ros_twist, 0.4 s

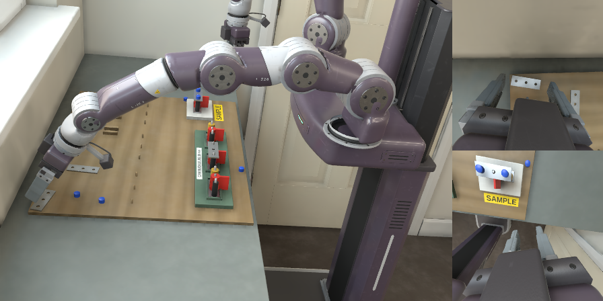R 288 -367 145, 0 1 -100, 34 -94 -1, 36. L 733 221 62, 49 -11 -87, -19 -98 1, 90. Base. Camera 448 1184 759, -9 -85 -52, -99 5 11

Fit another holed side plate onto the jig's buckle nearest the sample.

right_twist: {linear: {x: 0.000, y: 0.000, z: 0.000}, angular: {x: 0.00, y: 0.00, z: 0.00}}
right_gripper: {position: 0.036}
left_twist: {linear: {x: 0.021, y: -0.002, z: -0.077}, angular: {x: 0.01, y: 0.00, z: 0.00}}
left_gripper: {position: 0.090}
cmd_vel: {linear: {x: 0.000, y: 0.000}, angular: {z: 0.000}}
